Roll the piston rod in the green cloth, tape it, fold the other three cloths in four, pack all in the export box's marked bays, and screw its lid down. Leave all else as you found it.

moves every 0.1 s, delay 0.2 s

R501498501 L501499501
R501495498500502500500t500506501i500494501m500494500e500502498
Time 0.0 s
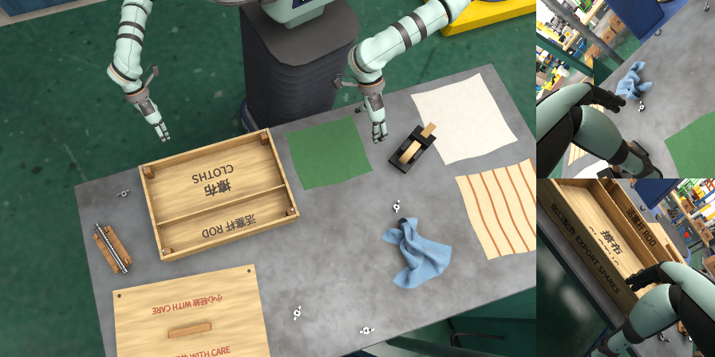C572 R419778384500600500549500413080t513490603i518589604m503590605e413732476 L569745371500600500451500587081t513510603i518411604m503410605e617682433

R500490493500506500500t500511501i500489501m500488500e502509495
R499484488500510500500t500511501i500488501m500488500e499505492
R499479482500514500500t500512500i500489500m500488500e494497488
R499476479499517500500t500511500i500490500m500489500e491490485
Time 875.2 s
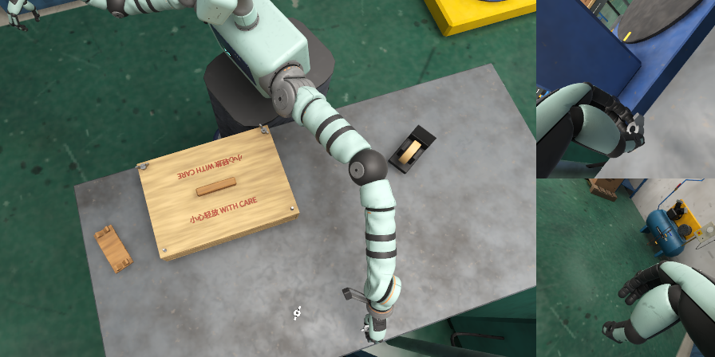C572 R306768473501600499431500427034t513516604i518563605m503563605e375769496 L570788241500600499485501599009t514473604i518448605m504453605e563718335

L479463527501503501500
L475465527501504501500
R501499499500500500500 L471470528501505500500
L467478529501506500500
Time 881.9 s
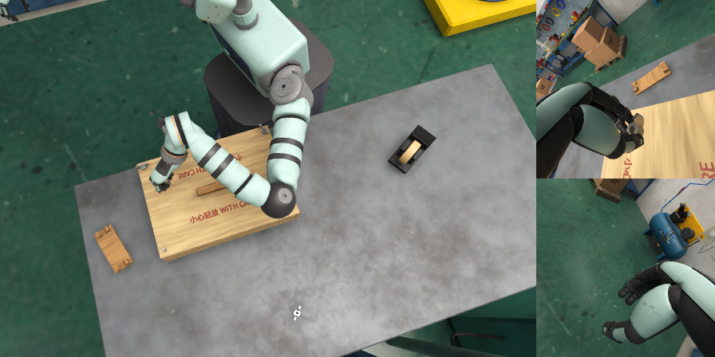C572 R302766477500600500433500426034t513516604i518563605m503563605e380745522 L433758334500600500559500580010t513473604i518448605m504452605e509738316

Re502485502
hold
hold
hold
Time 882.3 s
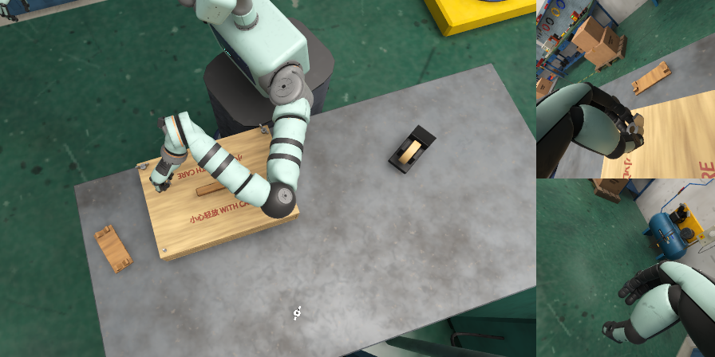C572 R302766477500600500433500426034t513516604i518563605m503563605e381738524 L433758334500600500559500580010t513473604i518448605m504452605e509738316

B500500501
B500500505
R502498500 B500499510
B500499516
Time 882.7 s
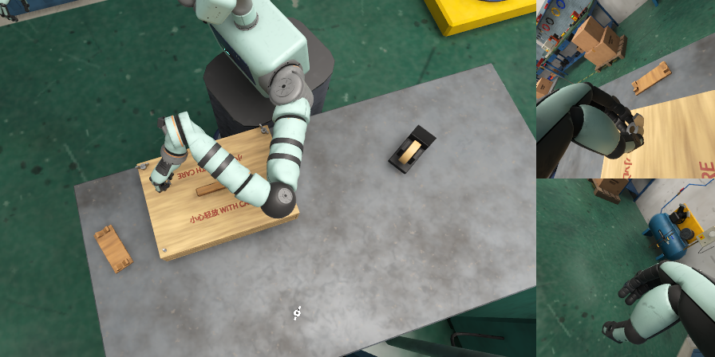C572 R302766476500600500434500425034t513516604i518563605m503563605e381738523 L434758334500600500559500581010t513473604i518448605m504452605e509738316

B501498522
B501498527
B501498533
B501498538
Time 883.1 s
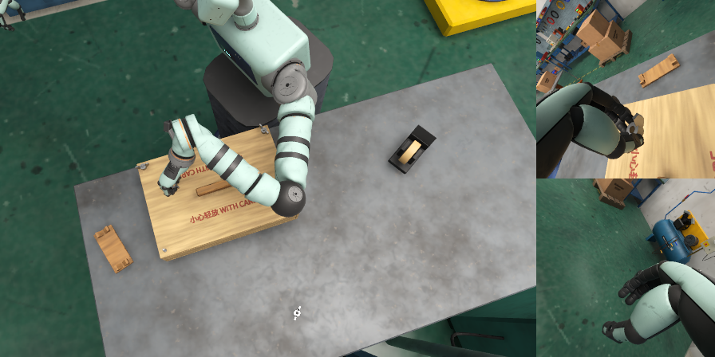C572 R300766463500600500438500421034t513516604i518563605m503563605e376738516 L441758330500600500554500584010t513473604i518448605m504452605e517738318

B501497543
B500496548
B501496553
B501496557
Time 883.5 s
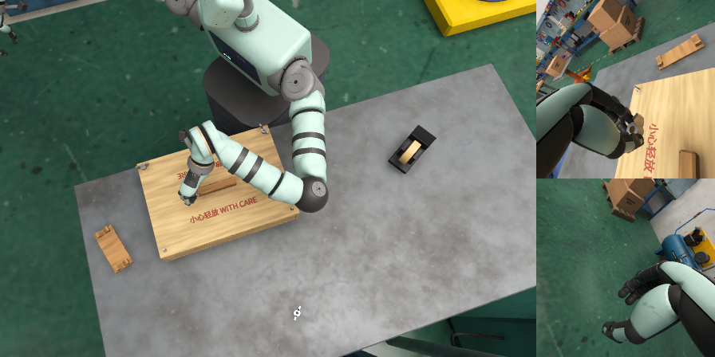C572 R299766438500600500449500414034t513516604i518563605m503563605e367738500 L456758324500600500542500591010t513473604i518448605m504452605e534738322

Lt501486496i499513495 B501496561
B501496565
B502495568
B502495572
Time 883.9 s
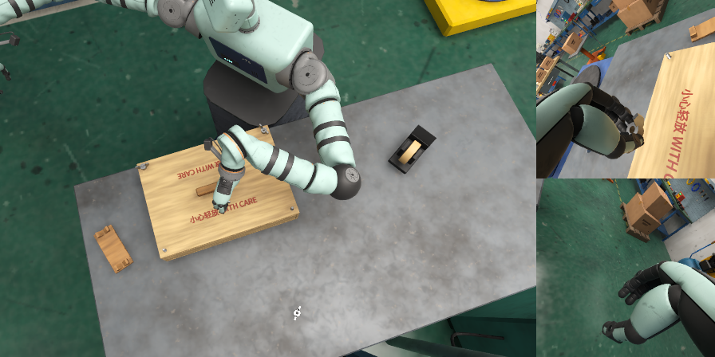C572 R305766397500600500469500405034t513516604i518563605m503563605e359738476 L482758319500600500522500598010t513473604i517449605m504453605e556738332

B502495575
B502495577
B502495579
B502494581
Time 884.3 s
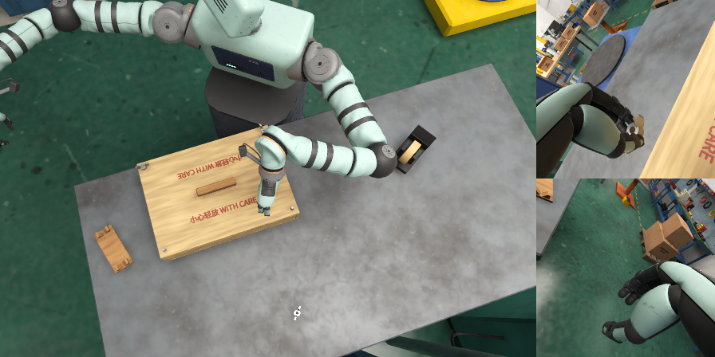C572 R318766360501600500488500401034t513516604i518563605m503563605e355738445 L507758319500600500502500600010t513473604i517449605m504453605e579738349

B501494583
B501494584
B502494584
B502494584
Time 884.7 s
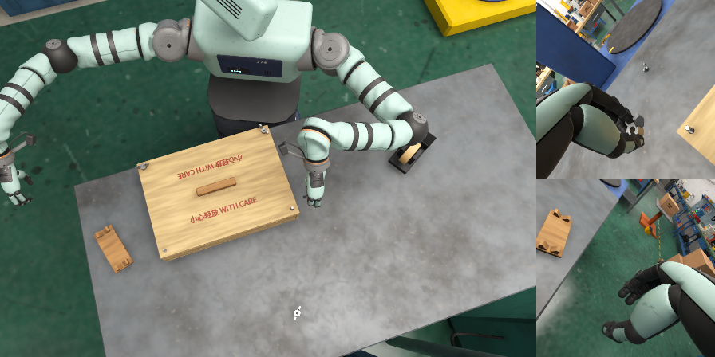C572 R344766319501600500514500401034t513516604i518563605m503563605e359738410 L538758327500600500477500597010t513473604i517449605m504453605e600738374

B502495584
B502495584
B502494583
B502494581
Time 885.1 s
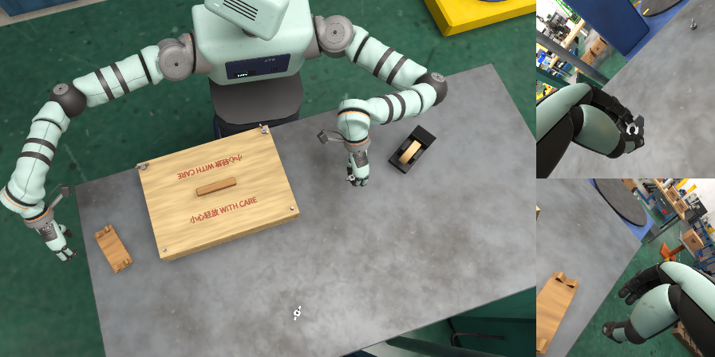C572 R382766284500600500539500408034t513516604i518563605m503563605e372738377 L566758342500600500453500588010t513473604i517449605m504453605e615738403

B502494579
B502495577
B502495575
B501495573
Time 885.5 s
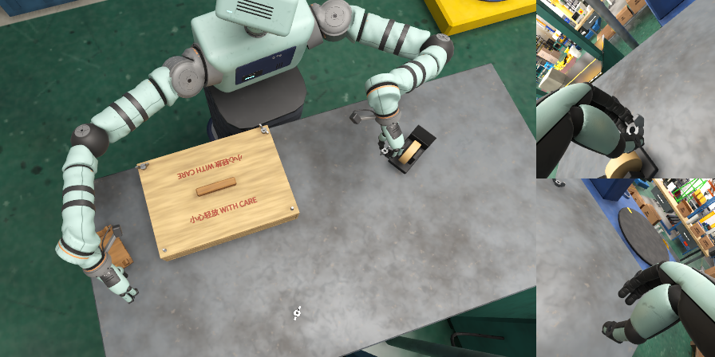C572 R423766262500600500560500420034t513516604i518563605m503563605e392738349 L588758363500600500433500574010t513473604i517449605m504453605e620738434

B501495570
B502496566
B502496561
B501496557
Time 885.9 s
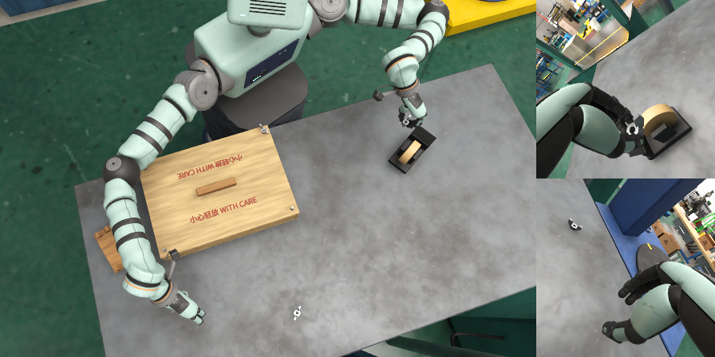C572 R464766252500600500576500435034t513516604i518563605m503563605e415738330 L604758386500600499418500558010t513473604i517449605m504453605e619738462

B501496554
B501497549
B501497544
B500497539
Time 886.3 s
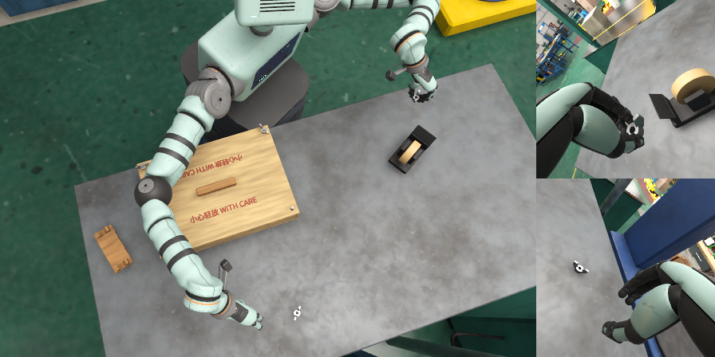C572 R496766249500600500586500448034t513516604i518563605m503563605e435738318 L612758405500600500410500543010t513473604i517449605m504453605e615738483

B500497534
B501498528
B501499522
B500499517
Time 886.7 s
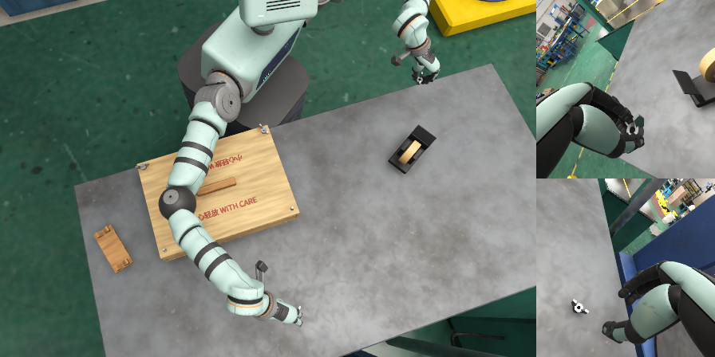C572 R517766251500600500591500458034t513516604i518563605m503563605e448738313 L615758418500600500406500533010t513473604i517449605m504453605e610738495

B500499512
hold
hold
hold
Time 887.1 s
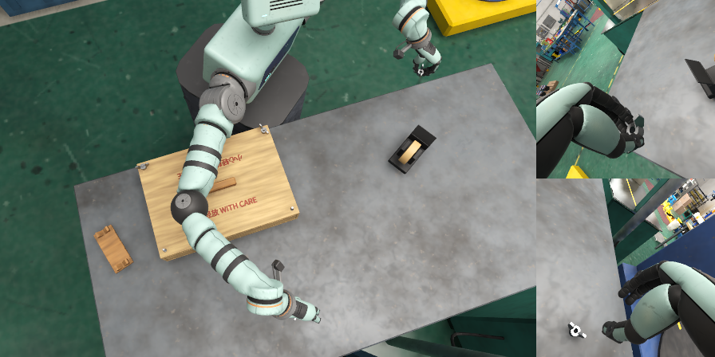C572 R524766252500600500592500461034t513516604i518563605m503563605e453738311 L616758423500600500405500530010t513473604i517449605m504453605e608738500

hold
hold
R500504501
R500511500
R500519499500501500500
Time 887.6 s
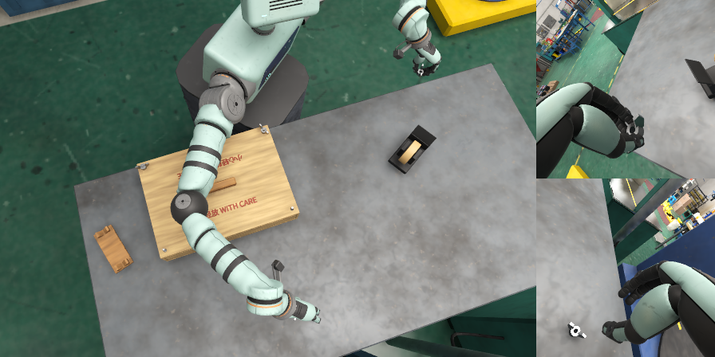C572 R524766252500600500592500461034t513516604i518563605m503563605e453738311 L616758422500600500405500530010t513473604i517449605m504453605e608738499

R500524499
R500526499499501500500
R499527499499501500500
R500527499500501500500
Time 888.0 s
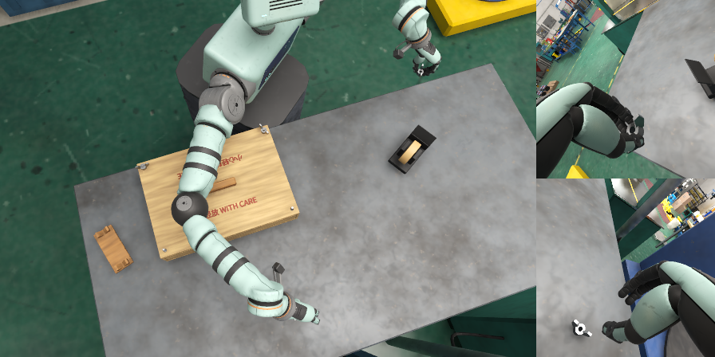C572 R524776251500600500592500460034t513516604i518563605m503563605e452742311 L616758422500600500405500530010t513473604i517449605m504453605e608738499

R500526499
R500526500
R499525501499501500500
R499519501
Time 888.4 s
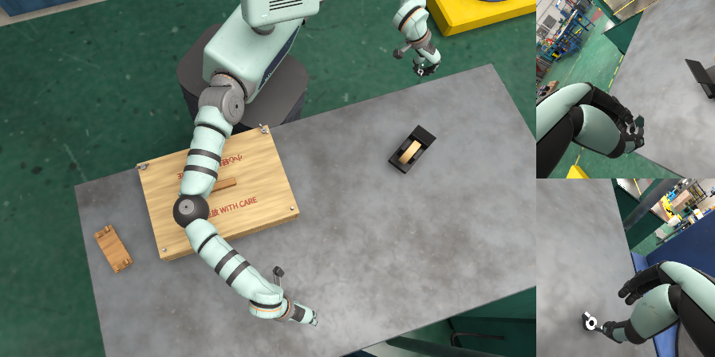C572 R524789249500600500591500459034t513516604i518563605m503563605e453748311 L616758422500600500405500530010t513473604i517449605m504453605e608738499

R500511501
R500504502
hold
hold
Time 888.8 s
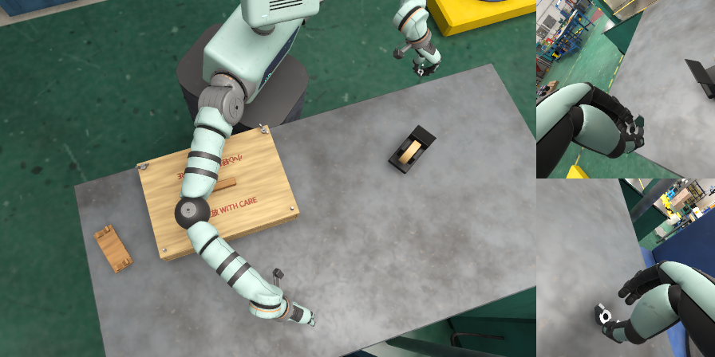C572 R524797249500600500591500458034t513516604i518563605m503563605e453751311 L616758422500600500405500530010t513473604i517449605m504453605e608738499

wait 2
R499500501
R499502501
R500505501
R500507501
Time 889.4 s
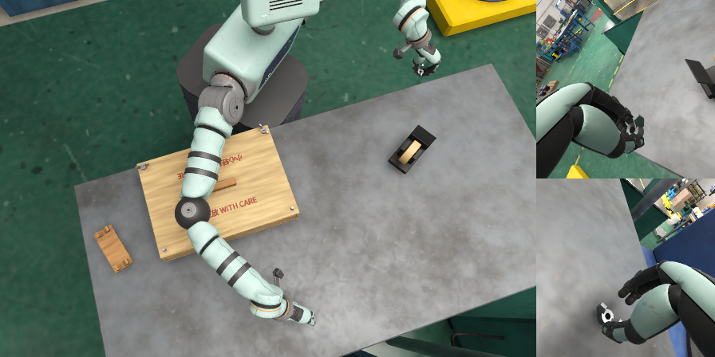C572 R524797249500600500591500458034t513516604i518563605m503563605e453752311 L616758422500600500405500530010t513473604i517449605m504453605e608738499

R499508501501500500500
R499507501
R500505502
R500502502
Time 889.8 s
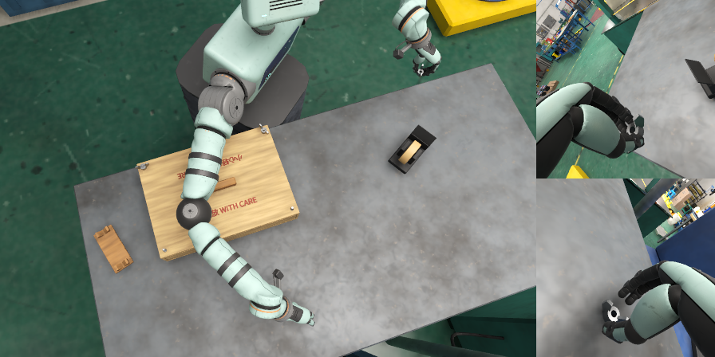C572 R524801249500600501591500458034t513516604i518563605m503563605e454754311 L616758422500600500405500530010t513473604i517449605m504453605e608738499

R499500502
hold
hold
hold
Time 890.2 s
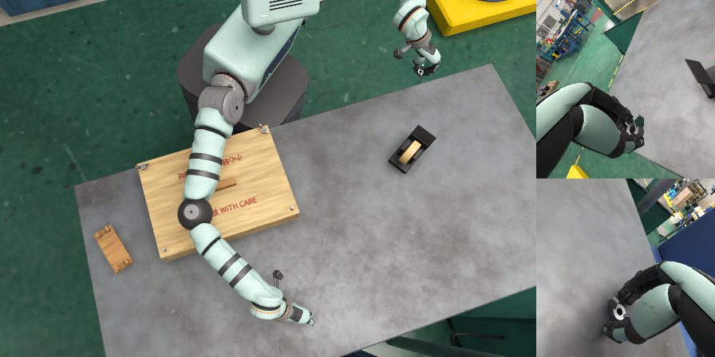C572 R524803249500600501591500459034t513516604i518563605m503563605e454755311 L616758422500600500405500530010t513473604i517449605m504453605e608738499

R500498501t500504500i500496500m500495500
hold
Rt500504500
Rt500504500i500496500m500495500
Rt500504500m500495500
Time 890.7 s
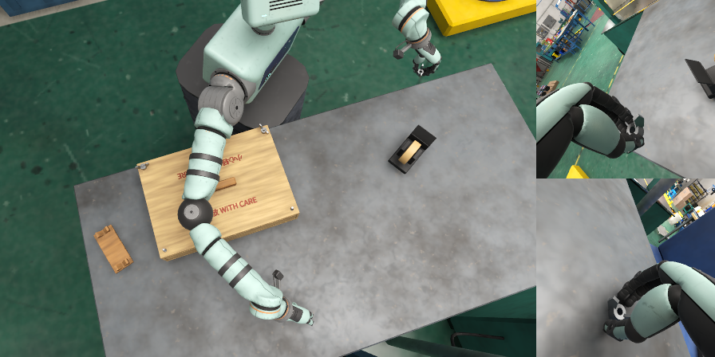C572 R524803249500600501591500458027t513519604i518559605m503559605e454755311 L616758422500600500405500530010t513473604i517449605m504453605e608738499

Rt500504500i500496500
Rt500504500i500496500m500495500
Rt500504500m500495500
Rt500504500i500496500m500495500
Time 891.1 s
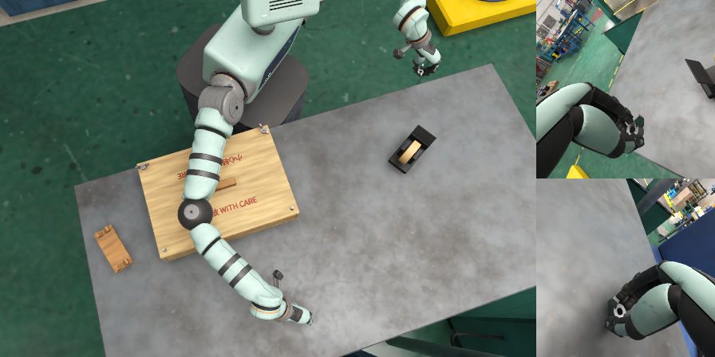C572 R524803249500600501591500458018t513523604i518555605m503553605e454755311 L616758422500600500405500530010t513473604i517449605m504453605e608738499

Rt500504500i500496500m500495500
Rt500499500m501500500
Ri500496501m500501500
Rt500505499i500499500m500498499
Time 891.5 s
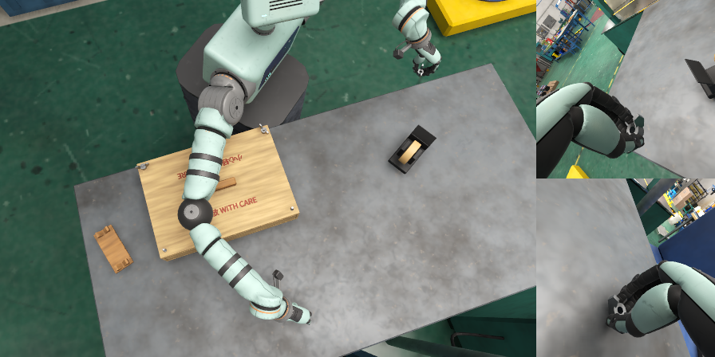C572 R524803249500600501591500458013t513525605i518552605m503550606e454755311 L616758422500600500405500530010t513473604i517449605m504453605e608738499

Rt501513496i500496498m500495498
Rt501515496i500495497m500494498
Rt501511497i500495498m500496499
Rt500511497i499494498m500495498
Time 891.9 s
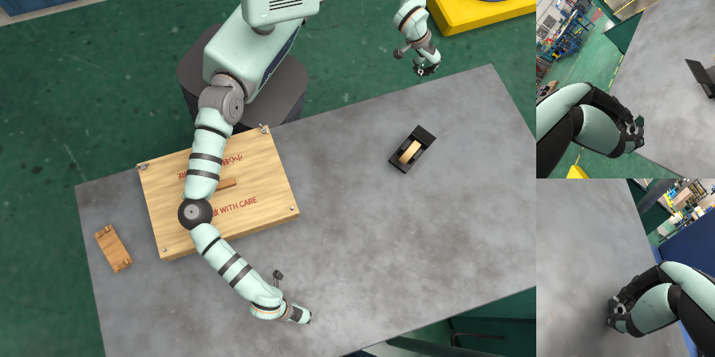C572 R524803249500600501591500458011t513527604i518551605m503550605e454755311 L616758422500600500405500530010t513473604i517449605m504453605e608738499

hold
hold
hold
hold
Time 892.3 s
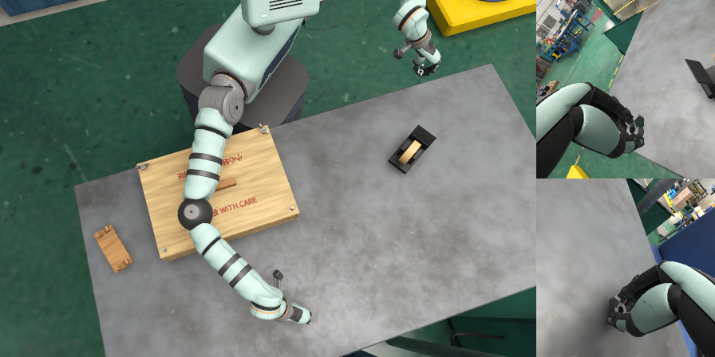C572 R524803249500600501591500458010t513527604i517551605m503550605e454755311 L616758422500600500405500530010t513473604i517449605m504453605e608738499

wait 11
R499495502 L499496502e499493501
R499488502e503496501 L498489502t501485494m500502499e495474506
R499479502499499500500e505492503 L498481503e491461509
R499473502e506488504 L498474503499500499500e490457508
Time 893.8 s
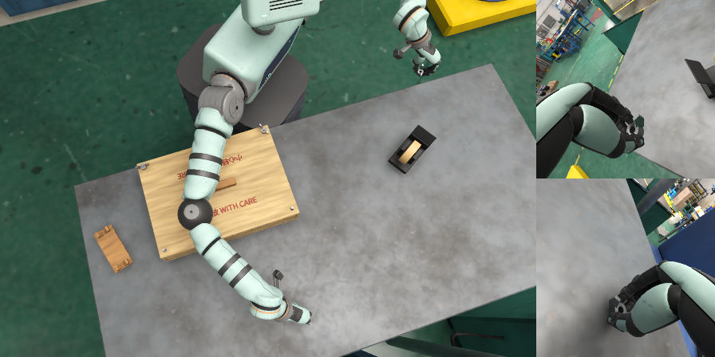C572 R524802249500600501591500458010t513527604i517551605m503550605e454754312 L616758422500600500405500530010t513473604i517449605m504453605e607733501

R498473502e507487503 L498473502e491461505
R500477502e507488503 L500477502e493470502
R501481501e507488503 L501481501e494477501
R501484501e507489503 L501484501e495480501
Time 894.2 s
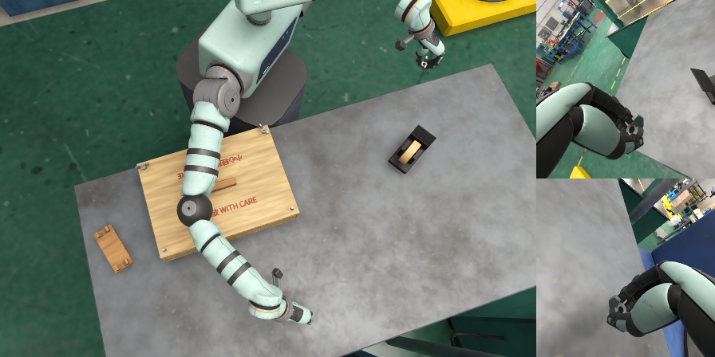C572 R524791249500600500591500459010t513527604i517551605m503550605e455747313 L615746423501600499405501530010t513473604i517449605m504452605e602715504

R500484501e506488503 L500484501e495481500
R499484502e506488503 L499485501e496482500
R499482502e507487504 L499483501e495480500
R500481502t499510497e509486504 L500482502e495477500
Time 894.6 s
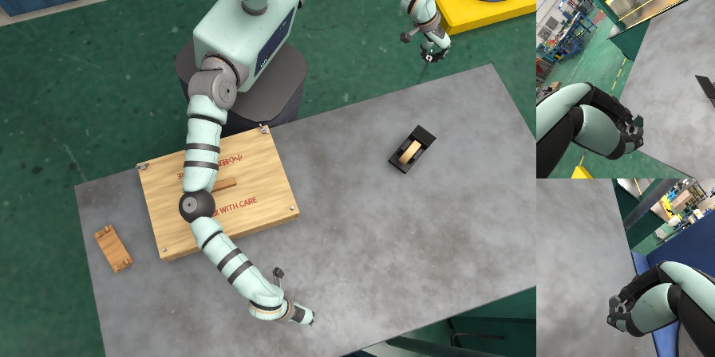C572 R524785249500600500591500459010t513527604i517551605m503550605e457742314 L615740422501600499405501530010t513473604i517449605m503452605e600706504

R500482502e510486504 L501482502e495476500
R500486501e511487505 L501486501e496478499
Re510493503 L501494501500500501500t502485496m500503499e498486499
Le499495499
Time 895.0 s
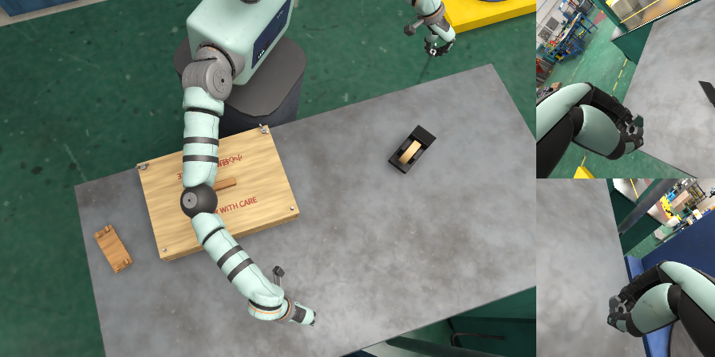C572 R524777249500600500591500459010t513527604i517551605m503550605e460736316 L616732422501600499405501530010t513473604i517449605m503452605e598696505

L500500501
hold
R500496501500501500500
hold
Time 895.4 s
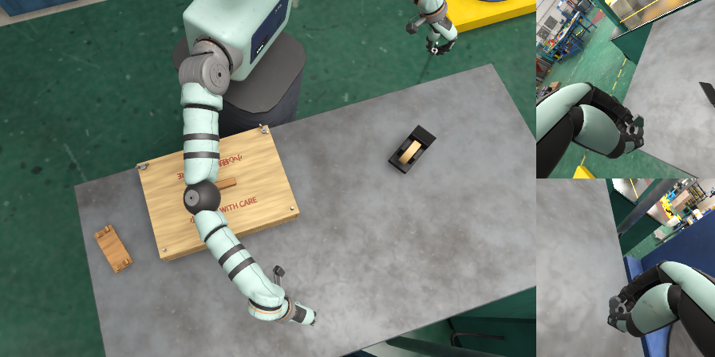C572 R524777249500600500591500459010t512527604i517551605m503550605e461736316 L616732422500600499405500530010t513473604i517449605m503452605e597694505

R500493506500497500500 L499504501500498500500
R502489510500494500500 L500514499500495500500
R505484515500490500500 L500525497500491500500
R507479520500486500500 L501535496500487500500
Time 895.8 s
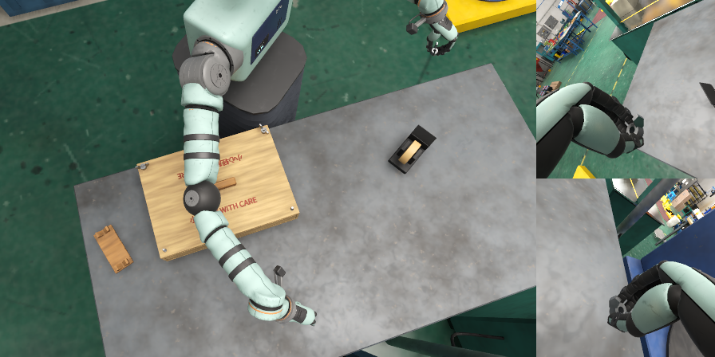C572 R525776250500600500592500461010t512527604i517551605m503550605e460735316 L616734422500600500404500528010t513473604i517449605m503452605e598695504

R507477522500484500500t500511496i500493497m501494497 L501539495500486500500
R508477523500484500500t501513496i500492497m501493497 L500539495500486500500
R508479524500483500500t501515496i500491497 L500533497500488499500
R509483524500482500500t501515495 L500525498500491499500
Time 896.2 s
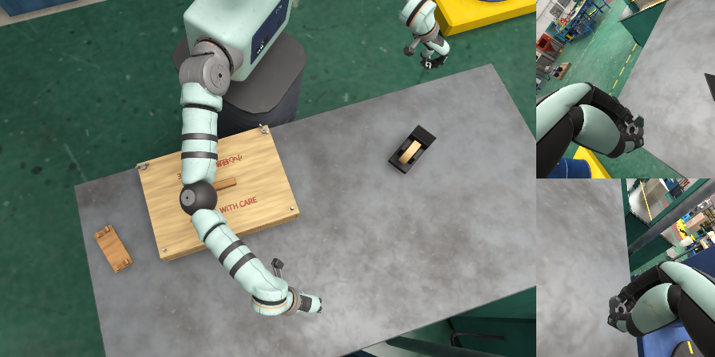C572 R528768258500600500598500481010t512527604i517550605m503549605e459733316 L616750419500600500400500509010t513473604i517449605m503452605e600701495

R510488524500482500500 L500516499500494500500
R511491524501483499500 L500509500500497500500
R511494524501483500500 L500504501500498500500
R512496524500483500500t501514495
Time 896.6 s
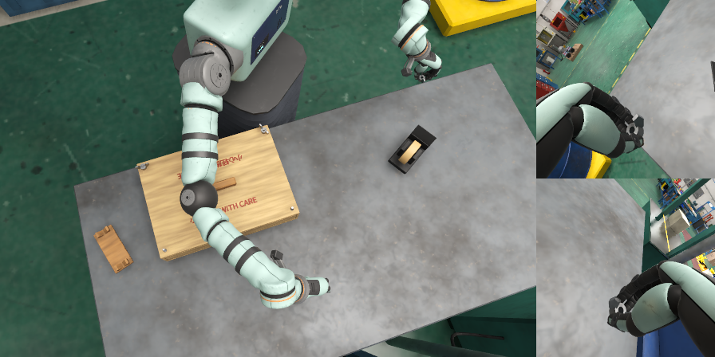C572 R532762268500600499600500508010t512527604i518550605m503550605e460733316 L617761418500600500400500496010t513473604i517449605m503452605e601705491

R512497523500483500500t501510497i499495498m500494497
R511498523500482500500
R512498523500482500500
R512498523501483500500i500494498m501495498
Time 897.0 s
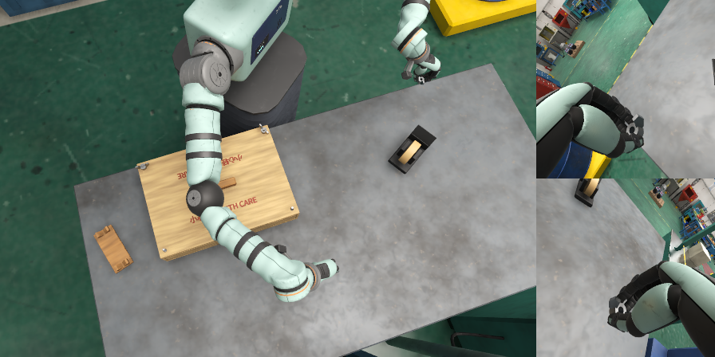C572 R537762278500600500594500533010t513527604i518550605m503549605e465733316 L617762418500600501400500495010t513473604i517449605m503452605e601705491

R512498523501483500500
R511498523500483500500
R511497524500483500500 Lt503485495
R511498525500483500500
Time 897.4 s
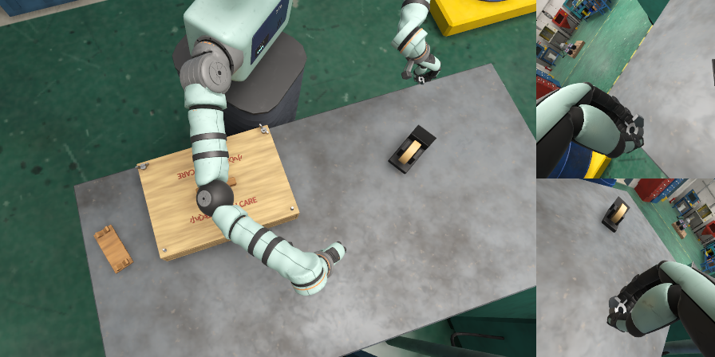C572 R543762287500600500582500557010t513527604i518551605m503549605e471734317 L617762418500600500400500495010t513473604i517449605m503452605e601705491

R512498526500483500500
R512498525500483500500
R512497525500483500500
R512498526500483500500
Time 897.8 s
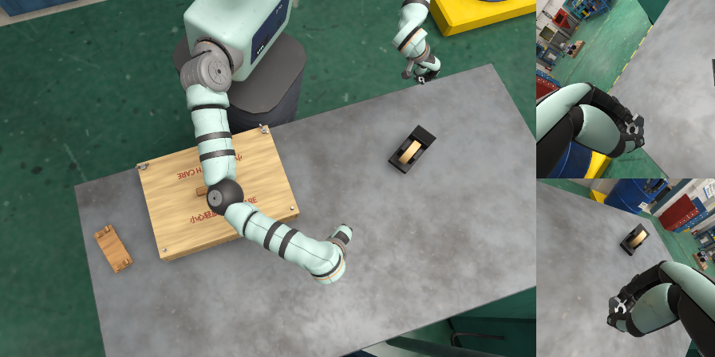C572 R548762298500600499564501577010t513527604i518551605m504549605e478734318 L617762418500600500400500495010t513473605i517449605m503453605e601705491

R512498527500483500500
R511498526501483500500
R511498526501483500500
R512498526500483500500
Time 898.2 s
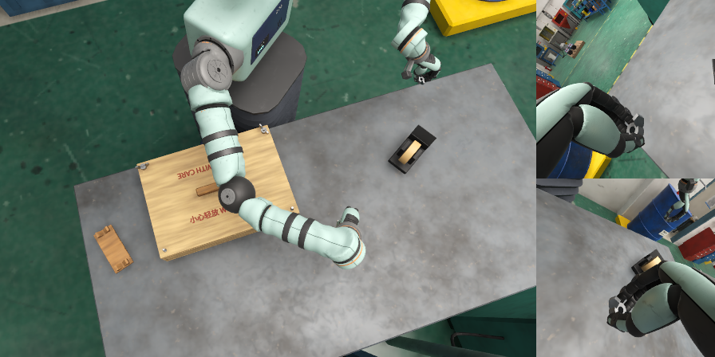C572 R553762309500600499542501591010t513527604i518551605m504549605e485734319 L617762418500600500400500495010t514473605i517449605m503453605e601705491

R512498526500483500500
R512498526500483500500
R511498526500483500500
R511498526500483500500
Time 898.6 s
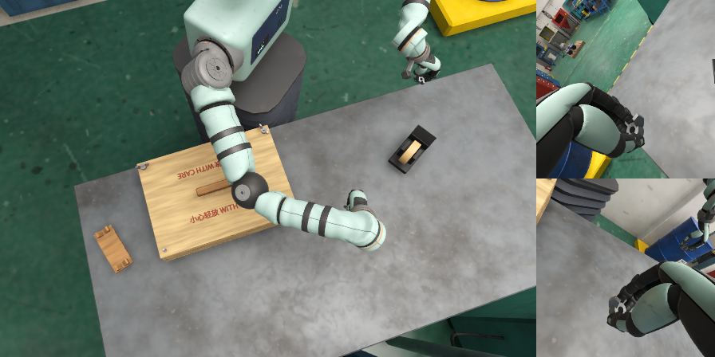C572 R559762320500600500517500599010t513527604i518551605m504549605e493733322 L617762418500600500400500495010t514473605i517449605m503453605e601705491

R512498526500483500500
R512497526500483500500
R509498521500486499500
R505498514501491500500
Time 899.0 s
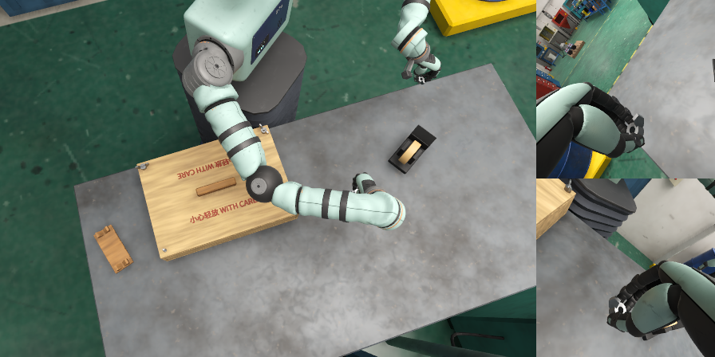C572 R565761332500600500487500599010t513527604i518551605m504549605e502730327 L617762418500600500400500495010t514473605i517449605m503453605e601705491

R502498507501496500500e508494504
hold
hold
R498499501
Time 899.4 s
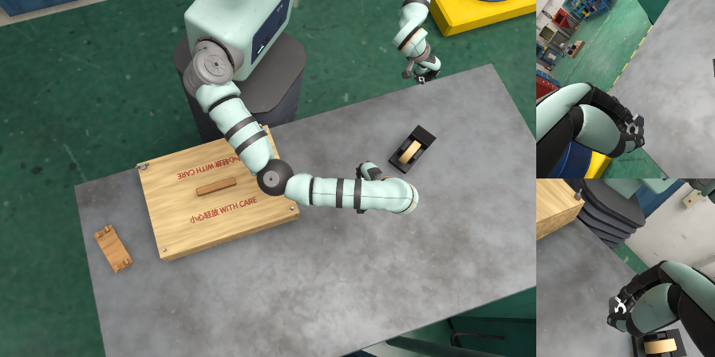C572 R567761336500600500479500598010t513527604i518551605m504549605e505729328 L617762418500600500400500495010t514473605i517449605m503453605e601705491

hold
R499498501499499500500
Lt501485495 B499498496
R499498501500500500500 B497493486
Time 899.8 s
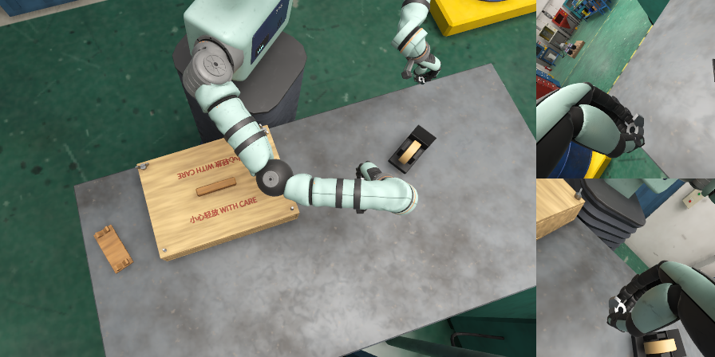C572 R567761336500600500479500598010t513527604i518551605m504549605e505729328 L617762418500600500400500495010t514473605i517449605m503453605e601705491

B495487474
B493482462
B490476451
B487472442
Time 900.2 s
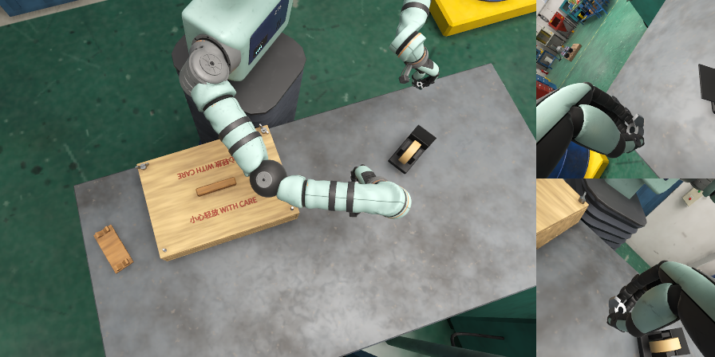C572 R558761330499600500484500599010t513527604i518551605m504549605e492729324 L613762409500600500400500501010t513473605i517449605m503453605e600705478

Rt502510497m500494497 B486468435
B485466429
B483465425
B483464424
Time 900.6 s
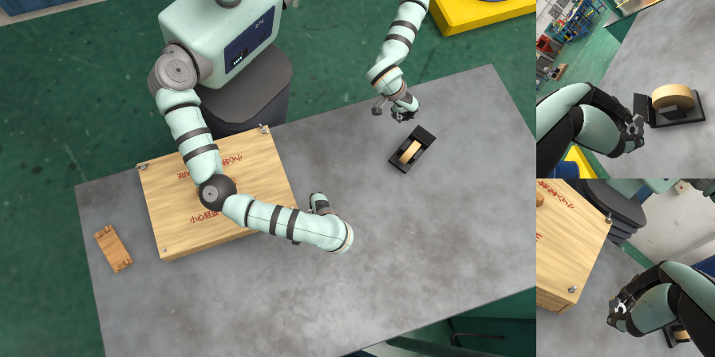C572 R522761310500600500502500600010t514527604i518551605m503549605e455729316 L591762378500600500402500519010t513473605i517449605m503453605e591705448

B484464425
B484466428
B485468434
Rt499511497 B488472441
